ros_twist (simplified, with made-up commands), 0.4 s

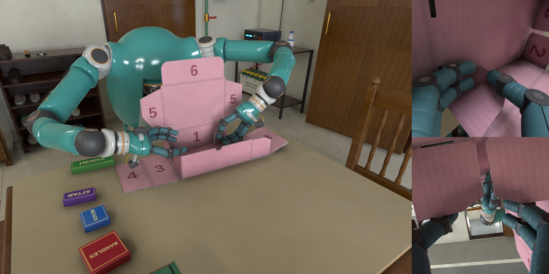R 573 -98 96, -4 97 -25, -99 -1 12, 56, tips 0 -37 146, 12 36 147, -12 36 147. L 525 82 48, -14 -70 -70, 5 -71 70, 14, tips 0 17 146, 12 -14 146, -12 -15 146. Base. Camera 1234 -332 475, -80 39 -46, 44 90 0

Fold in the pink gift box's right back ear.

right_twist: {linear: {x: 0.000, y: 0.000, z: 0.000}, angular: {x: 0.00, y: 0.00, z: 0.00}}
right_gripper: {position: 0.056}
right_thumb: {thumb_x: 0.000, thumb_y: 0.000, thumb_z: 0.000}
right_index: {index_x: 0.000, index_y: 0.000, index_z: 0.000}
right_middle: {middle_x: 0.000, middle_y: 0.000, middle_z: 0.000}
left_twist: {linear: {x: -0.005, y: -0.020, z: 0.022}, angular: {x: -0.02, y: -0.05, z: -0.09}}
left_gripper: {position: 0.013}
left_thumb: {thumb_x: 0.000, thumb_y: -0.004, thumb_z: -0.001}
left_index: {index_x: 0.000, index_y: 0.000, index_z: 0.000}
left_middle: {middle_x: 0.000, middle_y: 0.000, middle_z: 0.000}
cmd_vel: {linear: {x: 0.000, y: 0.000}, angular: {z: 0.000}}
